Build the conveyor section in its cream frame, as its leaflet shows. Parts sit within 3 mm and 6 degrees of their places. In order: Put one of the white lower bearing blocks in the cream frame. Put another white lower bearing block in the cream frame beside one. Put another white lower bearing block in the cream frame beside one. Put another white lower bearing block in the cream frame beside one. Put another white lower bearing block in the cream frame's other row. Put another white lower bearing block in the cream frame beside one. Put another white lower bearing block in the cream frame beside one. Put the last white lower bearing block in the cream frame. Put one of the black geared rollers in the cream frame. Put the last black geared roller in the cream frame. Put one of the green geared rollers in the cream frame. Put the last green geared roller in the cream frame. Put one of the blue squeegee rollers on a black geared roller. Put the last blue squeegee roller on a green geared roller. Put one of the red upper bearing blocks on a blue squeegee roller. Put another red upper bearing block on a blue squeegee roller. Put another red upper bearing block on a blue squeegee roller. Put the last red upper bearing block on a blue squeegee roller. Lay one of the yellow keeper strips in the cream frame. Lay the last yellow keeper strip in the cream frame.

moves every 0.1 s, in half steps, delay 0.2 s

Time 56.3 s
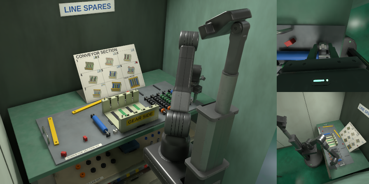C530 R598715599500600500562500422036e567590543

hold
hold
hold
hold
R500486497
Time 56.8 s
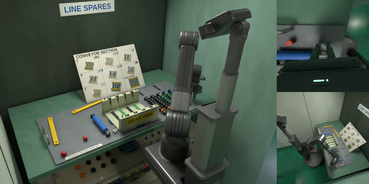C530 R598715600500600501562501422023e567590542

R500462497
R493442493500498500500
R481434485500494500500
R468438475497486500500
R456444469495474504500
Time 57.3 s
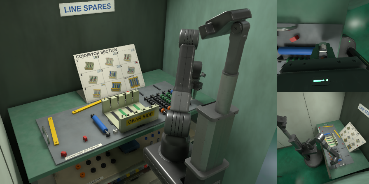C530 R596705598500600501564501423023e564584536

R446452462494466505500
R442458457495464504500
R439462455495464504500
R437464454495464504500
R436468452492464504500
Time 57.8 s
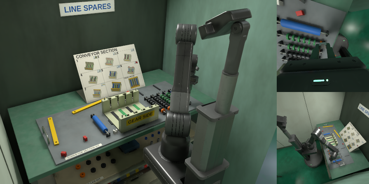C530 R582692589497600496583500445023e557576524

R436470452493464503500
R436474452493464503500
R434476451493464503500
R434478451493466503500
R434480451493466503500
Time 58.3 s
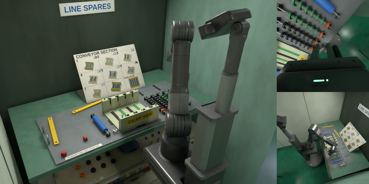C530 R565685576498599489597499476023e550570511

R434482451492464501500
R434482451493464500500
R437486451493464500500
R437488451494464501500
R436492452493464500500
